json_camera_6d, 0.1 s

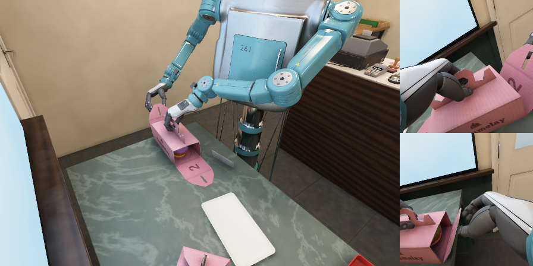R -193 -110 1074, 21 94 -28, -96 14 -24, 27, tips 15 26 125, 21 68 125, 4 68 125. L -114 -26 959, -30 71 64, 79 -20 58, 0, tips 14 -42 122, 20 -55 125, 5 -56 124. Base. Camera 641, 3 -81 -58
{"right": {"position": [-0.193, -0.110, 1.074], "rotation": [0.188, -0.318, -0.929, -0.959, 0.143, -0.244], "gripper": 0.027, "thumb": [0.015, 0.026, 0.125], "index": [0.021, 0.068, 0.125], "middle": [0.004, 0.068, 0.125]}, "left": {"position": [-0.114, -0.026, 0.959], "rotation": [-0.535, -0.681, 0.500, 0.791, -0.195, 0.580], "gripper": 0.000, "thumb": [0.014, -0.042, 0.122], "index": [0.020, -0.055, 0.125], "middle": [0.005, -0.056, 0.124]}, "base": [0.000, 0.000, 0.000]}

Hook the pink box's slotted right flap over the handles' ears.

{"right": {"position": [-0.184, -0.113, 1.055], "rotation": [0.205, -0.354, -0.912, -0.946, 0.167, -0.278], "gripper": 0.027, "thumb": [0.015, 0.026, 0.125], "index": [0.021, 0.067, 0.125], "middle": [0.004, 0.068, 0.125]}, "left": {"position": [-0.114, -0.024, 0.962], "rotation": [-0.535, -0.682, 0.498, 0.791, -0.198, 0.579], "gripper": 0.000, "thumb": [0.018, -0.064, 0.111], "index": [0.020, -0.038, 0.116], "middle": [0.005, -0.046, 0.120]}, "base": [0.000, 0.000, 0.000]}
